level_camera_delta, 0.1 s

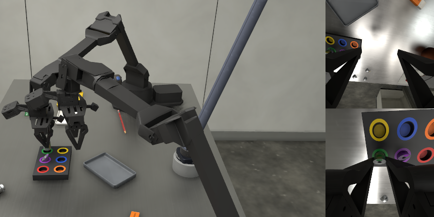R -312 692 1029, 2 100 2, 16 2 -99, 21. L -184 561 858, 3 100 -7, 29 -8 -95, 66. Camera 742, 4 47 88, 100 -8 0

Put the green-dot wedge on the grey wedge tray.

R512469497500501500496 L500500500
